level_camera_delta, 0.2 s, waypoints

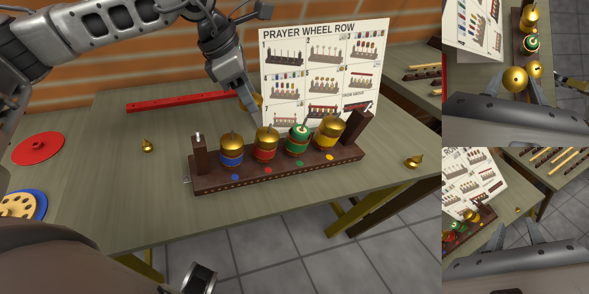R 455 150 140, 17 71 69, 97 0 -24, 43. L 65 242 352, 50 86 0, 0 1 -100, 50. Base. Head 22 49. Camera 1167, 0 75 66, 100 0 0

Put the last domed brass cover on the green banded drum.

R500500500 L551491485500483500496 E501500
